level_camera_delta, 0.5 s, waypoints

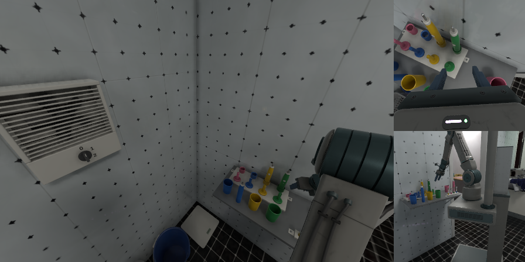R 512 562 433, 8 87 49, 99 0 -15, 62. Base. Camera 734, 0 48 88, 100 0 0

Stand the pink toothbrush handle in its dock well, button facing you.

R561499399500406501500 B500500500
